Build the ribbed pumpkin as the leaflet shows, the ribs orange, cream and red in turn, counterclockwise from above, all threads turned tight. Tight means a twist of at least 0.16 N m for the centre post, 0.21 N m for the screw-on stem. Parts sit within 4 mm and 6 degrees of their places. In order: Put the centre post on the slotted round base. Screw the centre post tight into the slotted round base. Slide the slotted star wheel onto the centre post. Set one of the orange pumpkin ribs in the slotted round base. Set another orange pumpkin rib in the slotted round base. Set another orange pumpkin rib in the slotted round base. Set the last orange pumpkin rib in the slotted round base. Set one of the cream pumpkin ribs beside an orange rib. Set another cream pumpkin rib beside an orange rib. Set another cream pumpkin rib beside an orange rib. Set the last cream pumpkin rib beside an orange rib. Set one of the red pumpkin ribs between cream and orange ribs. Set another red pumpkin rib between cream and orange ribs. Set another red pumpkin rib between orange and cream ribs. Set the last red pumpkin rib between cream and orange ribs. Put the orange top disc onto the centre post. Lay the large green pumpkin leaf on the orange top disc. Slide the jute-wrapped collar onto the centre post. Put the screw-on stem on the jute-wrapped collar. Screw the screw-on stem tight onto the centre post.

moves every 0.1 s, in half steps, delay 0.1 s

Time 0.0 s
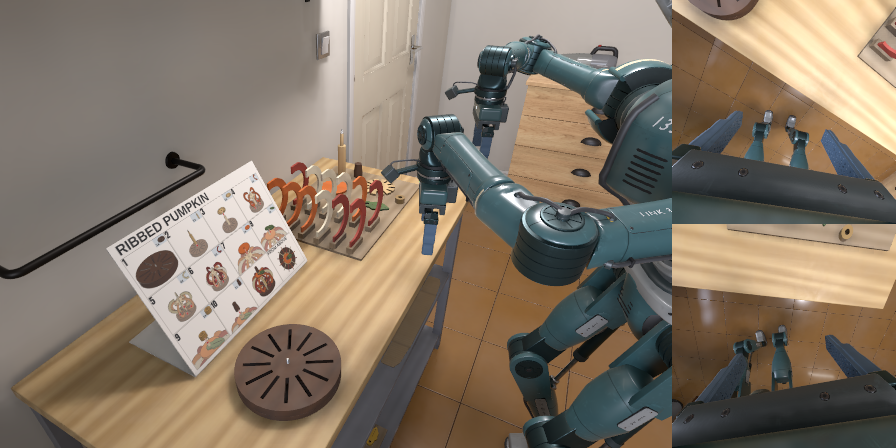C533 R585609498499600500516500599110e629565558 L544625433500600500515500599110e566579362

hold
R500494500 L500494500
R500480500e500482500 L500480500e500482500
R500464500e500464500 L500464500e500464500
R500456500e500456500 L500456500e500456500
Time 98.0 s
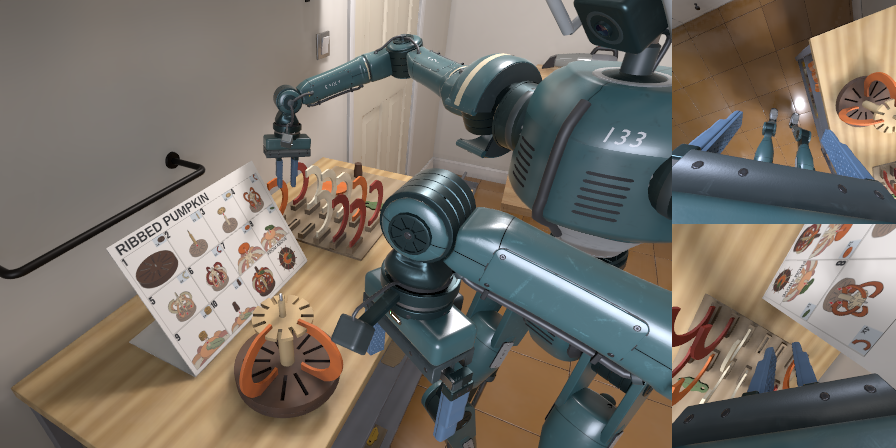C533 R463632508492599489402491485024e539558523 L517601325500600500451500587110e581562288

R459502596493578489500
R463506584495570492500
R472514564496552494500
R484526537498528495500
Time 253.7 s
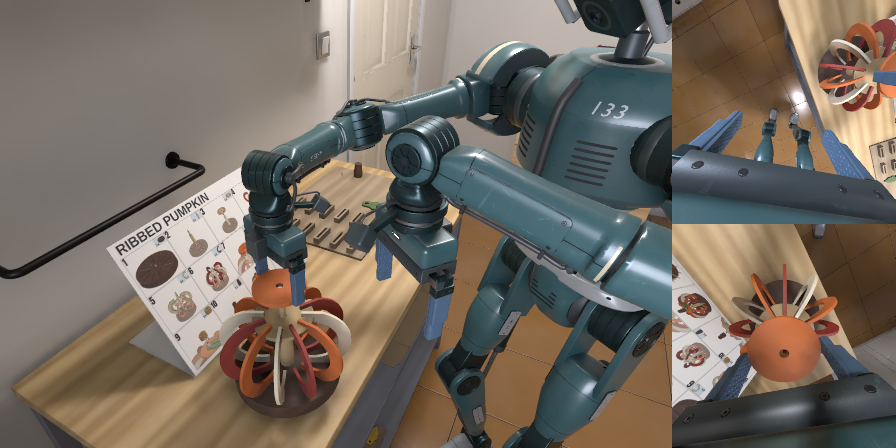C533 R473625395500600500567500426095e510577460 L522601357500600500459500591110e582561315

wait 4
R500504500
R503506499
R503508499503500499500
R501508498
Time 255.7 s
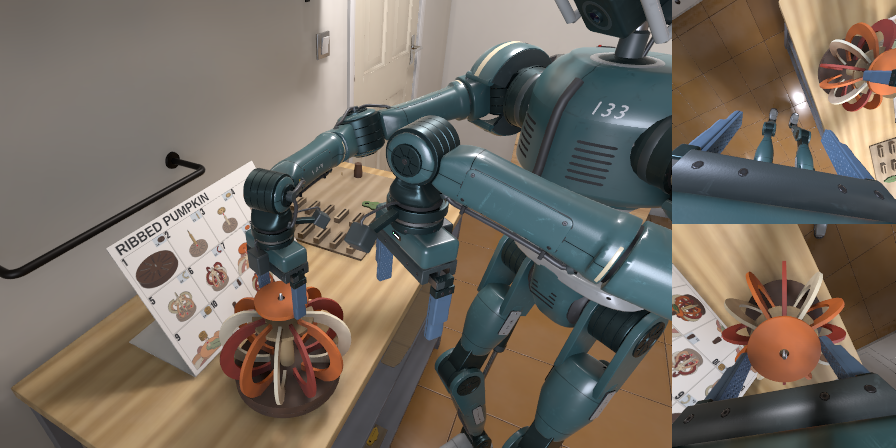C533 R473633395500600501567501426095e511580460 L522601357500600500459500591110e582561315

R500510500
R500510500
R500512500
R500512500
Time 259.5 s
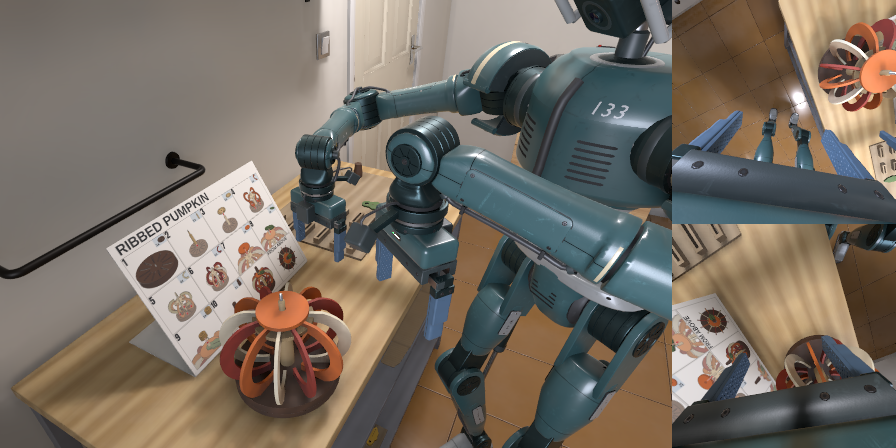C533 R490637444499600500576501435101e519583517 L522601357500600500459500591110e582561315

R540530612501492498500
R540530612501492498500
R539528614500492500500
R541528615500492500500
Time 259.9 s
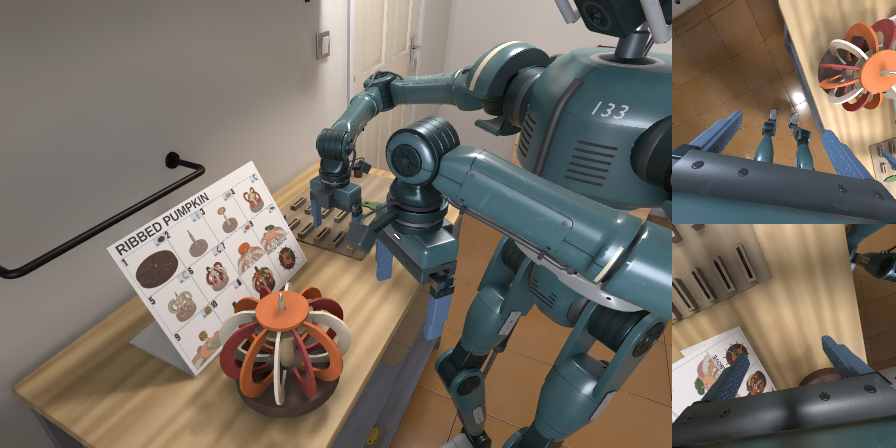C533 R499644468500600500580500440101e534576537 L522601357500600500459500591110e582561315

R542530613500492500500
R540530612501492498500
R538530612501492498500
R540530612500492500500
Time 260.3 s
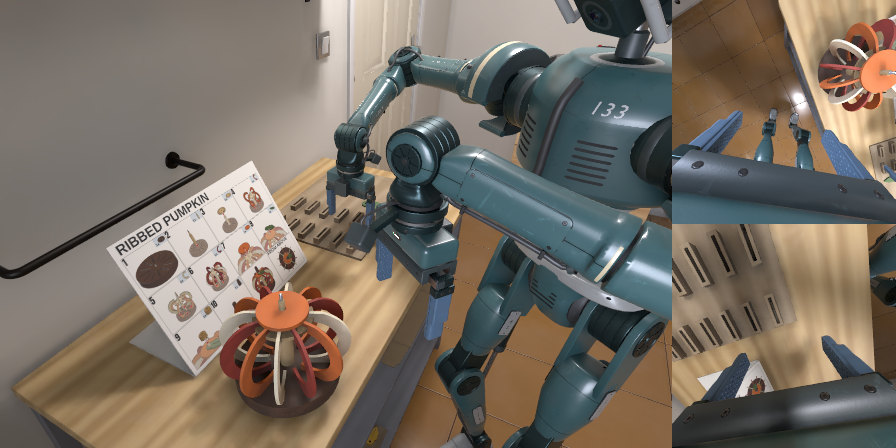C533 R508650493500600500583500445101e551563549 L522601357500600500459500591110e582561315

R539530614500492500500
R539528614500492500500e558446517
R538530612500492500500e551458512
R538530612500492500500
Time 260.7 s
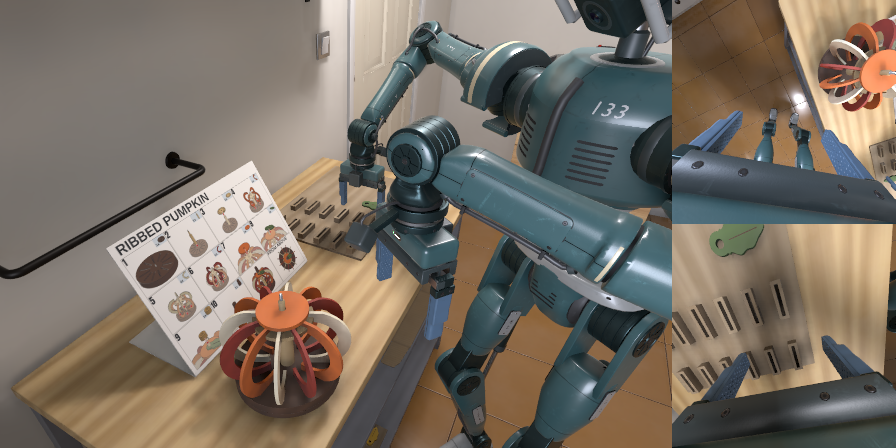C533 R517656518500600500587500450101e563552553 L522601357500600500459500591110e582561315

R539530614500492500500
R538528612500492500500
R536528607500492500500
R528522582500492500500
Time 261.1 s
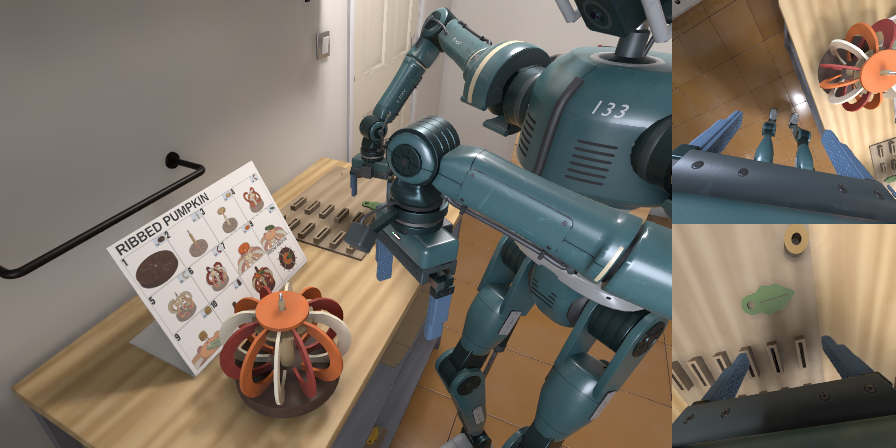C533 R525663542500600500590500456101e568547553 L522601357500600500459500591110e582561315

R519514554
R510506525
hold
hold
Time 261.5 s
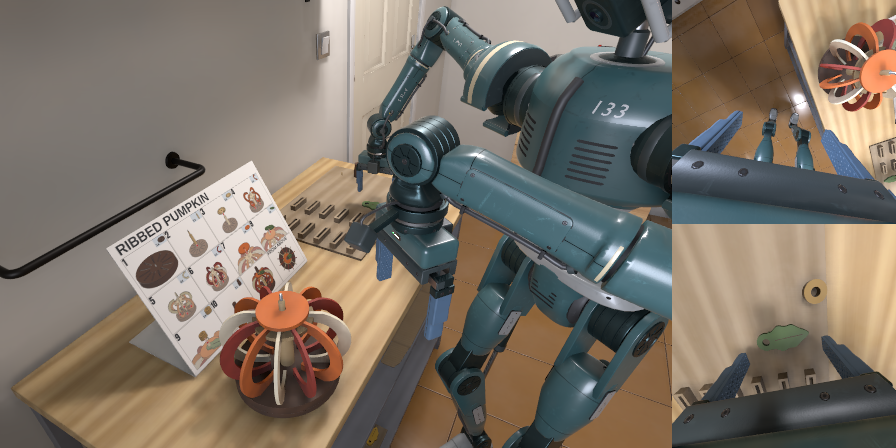C533 R529665552500600500591500458101e568547553 L522601357500600500459500591110e582561315

R498500499
hold
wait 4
R501500498
hold
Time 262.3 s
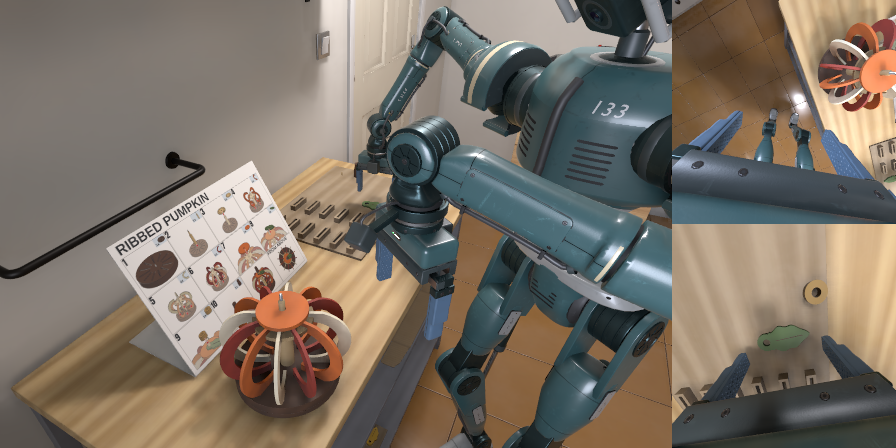C533 R529665552500600500591500458101e568547553 L522601357500600500459500591110e582561315

hold
hold
R500512500
R499524502500498500500
R499538502
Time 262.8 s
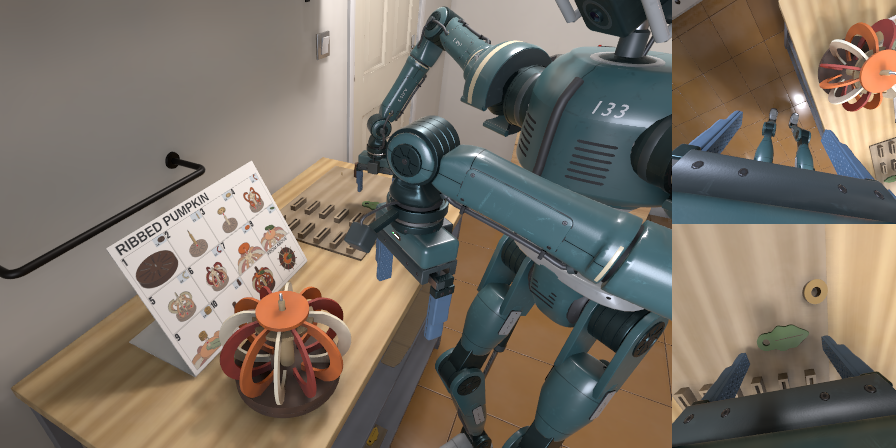C533 R529667552500600500591500458101e567548553 L522601357500600500459500591110e582561315

R500546500
R500542500
R500530500
R500514500
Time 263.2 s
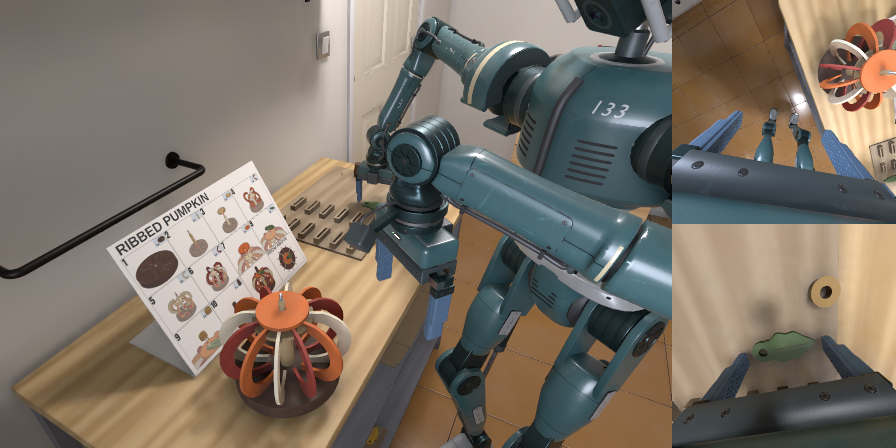C533 R529676552501600500591499459101e561554553 L522601357500600500459500591110e582561315

R500504500
hold
hold
R500500500500500500460
R500500500500500500460
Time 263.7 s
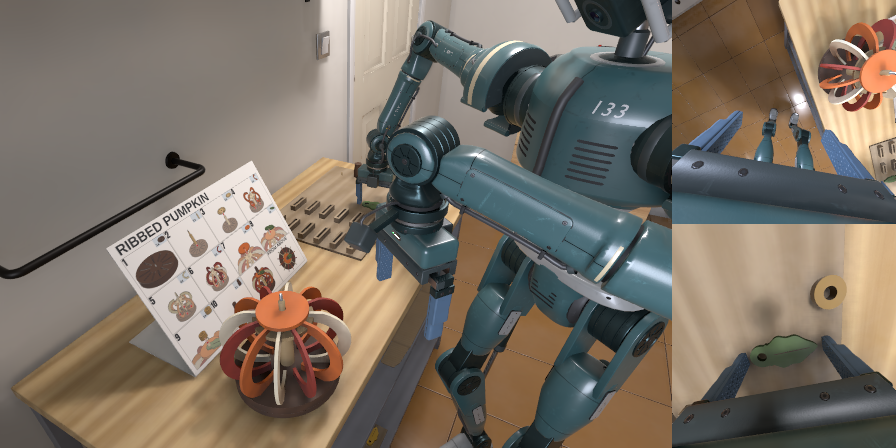C533 R529677552500600500591500459100e561554553 L522601357500600500459500591110e582561315

R500500500500500500460
R500500500500500500460
R500500500500500500490
R500500500500500500490
R500500500500500500490
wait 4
R499478497
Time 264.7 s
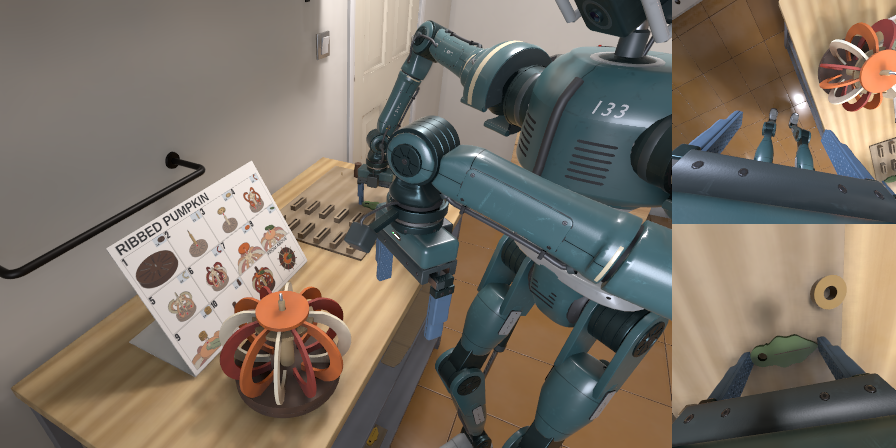C533 R529677552500600500591500459089e561554553 L522601357500600500459500591110e582561315

R496458488500498500500
R486450457500488500500e526476503
R475454423500478500500
R464456400500472500500
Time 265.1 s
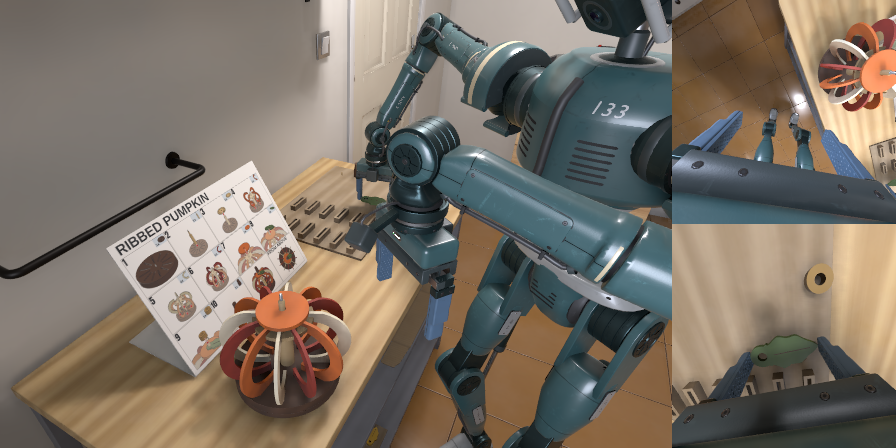C533 R526667543500600500594500467089e565550553 L522601357500600500459500591110e582562315

R462460388500468500500
R461462384500466500500
R459462383498466499500
R460462381498468499500
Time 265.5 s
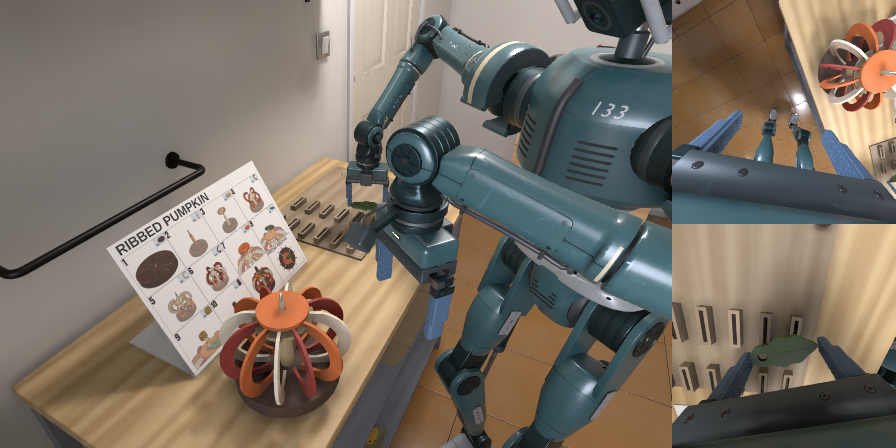C533 R517659519500600500600500491089e561553552 L522601357500600500459500591110e582561315

R460462381499468502500
R459462383499466502500
R461462384498468499500
R461464384500468500500
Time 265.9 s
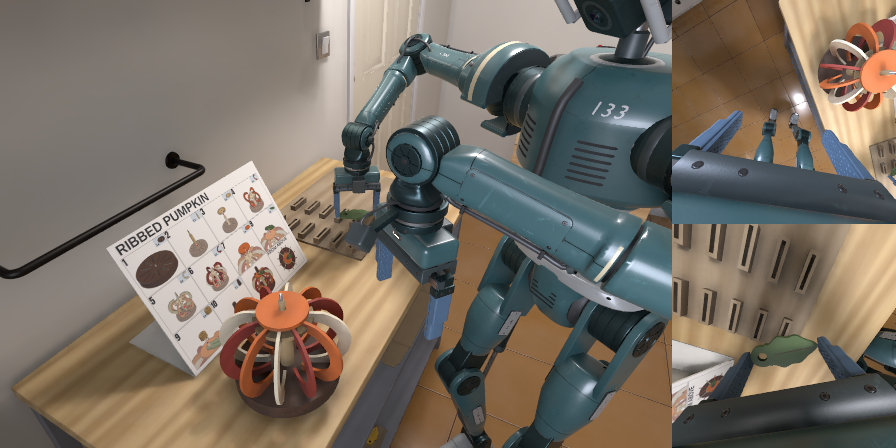C533 R508650493500600500599500515089e549565548 L522601357500600500459500591110e582561315

R459464385500466500500
R459462385500466500500e418554434
R459462383500468500500
R459462383499468502500
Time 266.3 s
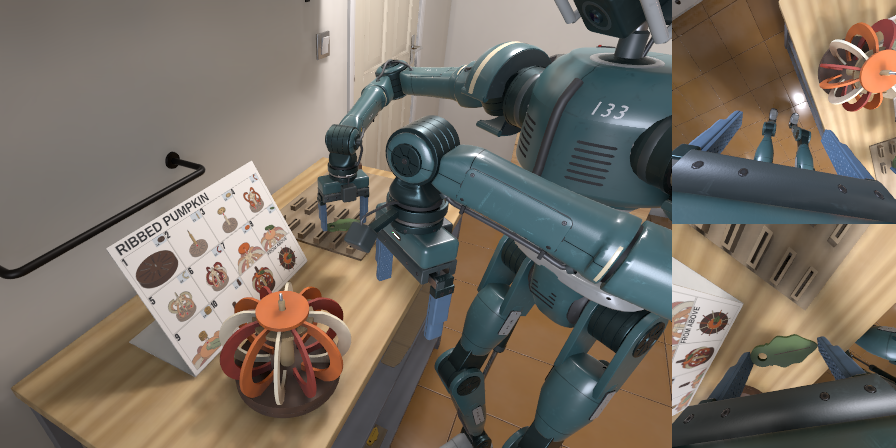C533 R499642468500600500592500539089e531577534 L522601357500600500459500591110e582561315

R459462383499468502500
R459462383500468500500
R459462383498468499500
R460462381497466501500
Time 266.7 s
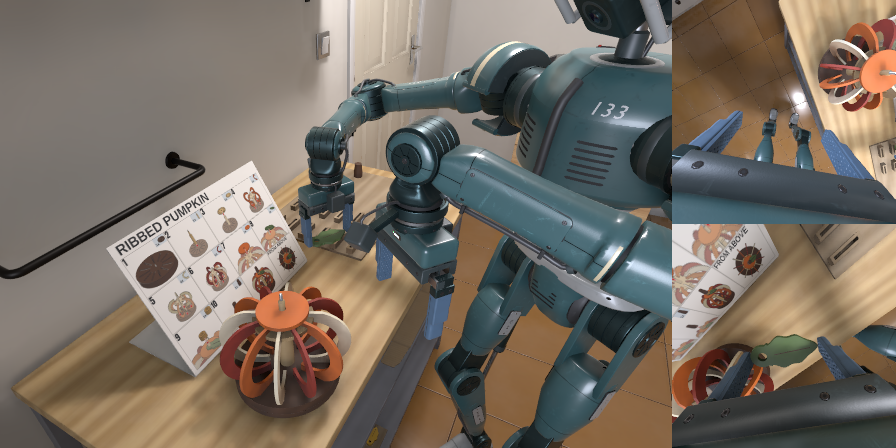C533 R490634442501600500580499560089e517582512 L522601357500600500459500591110e582561315

R460462381499466502500
R459462383499468502500
R459464383499468502500
R463468391499470502500
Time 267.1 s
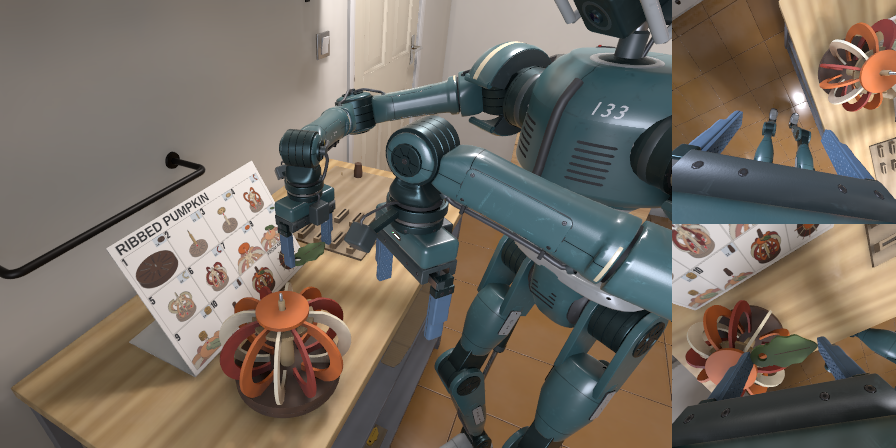C533 R481625417500600500563499578089e508580486 L522601357500600500459500591110e582561315

R468478406499474502500
R478500437497482501500
R488522468
R495522492500498500500
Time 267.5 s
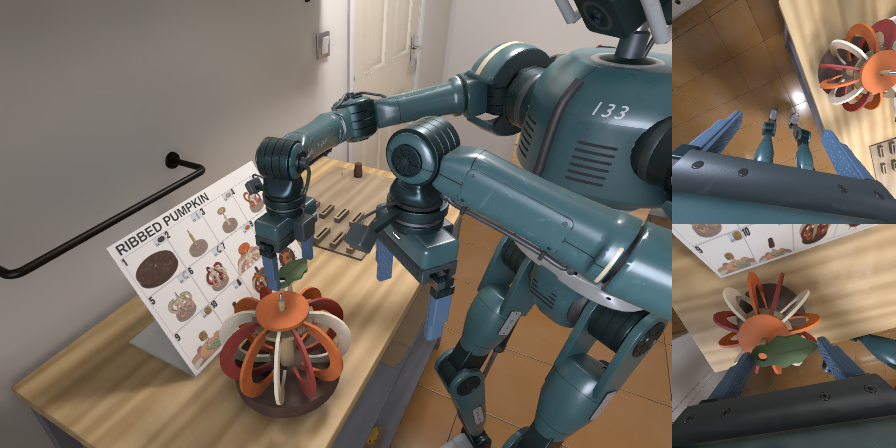C533 R477624402500600500552500586089e508577470 L522601357500600500459500591110e582561315

R498510499
hold
hold
hold
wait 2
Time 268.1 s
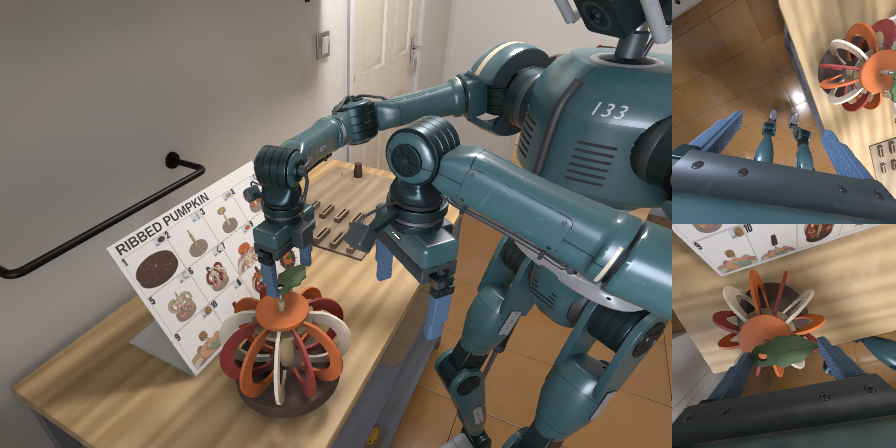C533 R476626402500600501551499586089e508578469 L522601357500600500459500591110e582562315

R500502500
R501506498500498500500
R501510496502496501500
R501510498
R501510498
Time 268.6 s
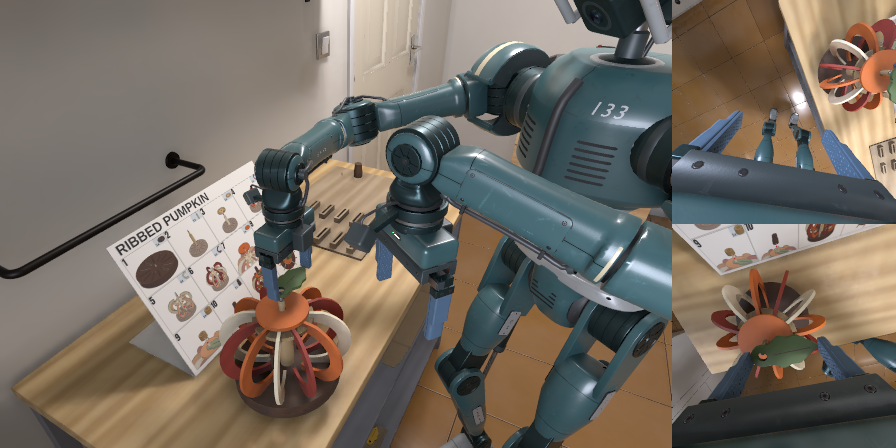C533 R477627402500600501550499587089e509578469 L522601357500600500459500591110e582562315

R500512500
R500512500
R500512500
R500510500
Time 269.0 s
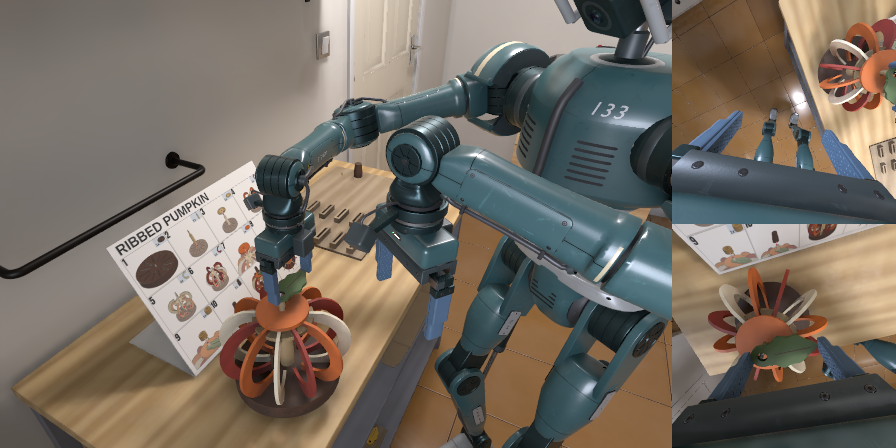C533 R477630402500600501550499587089e509579469 L522601357500600500459500591110e582562315

R500510500
R500512500
R500512500
R500512500
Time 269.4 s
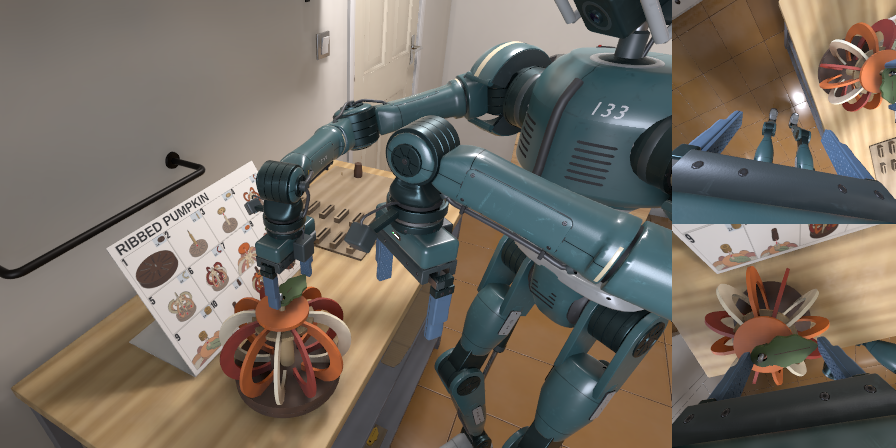C533 R476632401500600501550499587089e509580469 L522601357500600500459500591110e582561315

R500514500500500500500
R500512500
R500512500
R500512500
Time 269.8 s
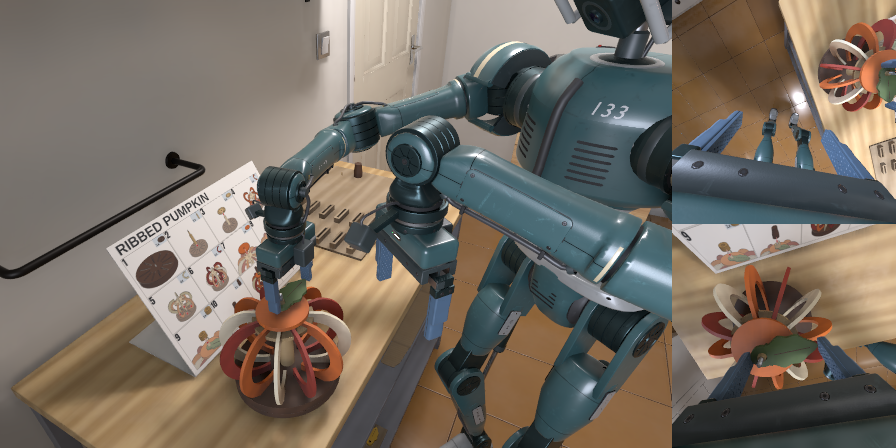C533 R476635401500600501550499587089e509581469 L522601357500600500459500591110e582562315

R500512500
R500508500
hold
hold
